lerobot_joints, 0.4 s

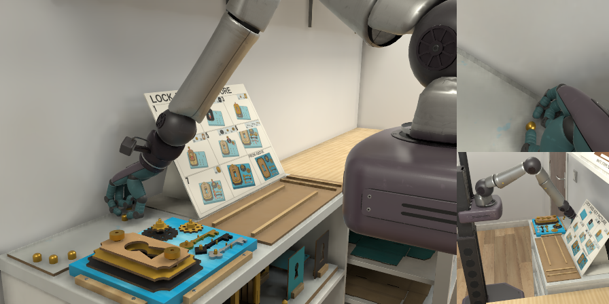R joints 22 66 20 85 12 -4 -29, 666 -28 7, 0 14 -99, 100 -1 0, 9, tips 17 30 107, 18 64 108, 6 43 74, -10 40 66, -21 39 60. Torso joints 790. Base. Camera 7 582 346, 53 -82 -22, -84 -55 0
{"j1.pos": 22.1, "j2.pos": 65.9, "j3.pos": 19.9, "j4.pos": 85.0, "j5.pos": 12.1, "j6.pos": -3.7, "j7.pos": -28.7, "grip.pos": 9, "thumb_x.pos": 17.1, "thumb_y.pos": 30.1, "thumb_z.pos": 106.9, "index_x.pos": 17.6, "index_y.pos": 64.3, "index_z.pos": 107.9, "middle_x.pos": 6.1, "middle_y.pos": 43.3, "middle_z.pos": 74.4, "ring_x.pos": -9.8, "ring_y.pos": 40.4, "ring_z.pos": 66.1, "little_x.pos": -21.5, "little_y.pos": 39.0, "little_z.pos": 59.9, "t1.pos": 790.3, "forward.pos": 0.0, "left.pos": 0.0, "turn_left.pos": 0.0}

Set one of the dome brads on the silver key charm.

{"j1.pos": 22.3, "j2.pos": 67.0, "j3.pos": 20.2, "j4.pos": 84.5, "j5.pos": 11.7, "j6.pos": -4.2, "j7.pos": -28.9, "grip.pos": 1, "thumb_x.pos": 17.1, "thumb_y.pos": 34.2, "thumb_z.pos": 106.9, "index_x.pos": 17.9, "index_y.pos": 60.0, "index_z.pos": 108.1, "middle_x.pos": 5.4, "middle_y.pos": 43.7, "middle_z.pos": 74.0, "ring_x.pos": -9.9, "ring_y.pos": 40.4, "ring_z.pos": 65.3, "little_x.pos": -20.6, "little_y.pos": 39.3, "little_z.pos": 59.8, "t1.pos": 790.4, "forward.pos": 0.0, "left.pos": 0.0, "turn_left.pos": 0.0}
